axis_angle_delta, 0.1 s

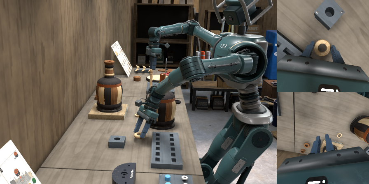R 467 -266 252, 3 2 -100, -51 86 0, 17. L 505 242 39, 36 22 -91, 51 -86 0, 55. Base. Camera 416 1632 634, 7 -96 -27, -100 -8 2

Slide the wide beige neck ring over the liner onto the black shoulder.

right position: 0.0 0.0 0.0
left position: -0.1 -0.4 5.2; rotation: -0.25 0.85 0.47 0.1; gripper: 4.5
base: 0.0 0.0 0.0
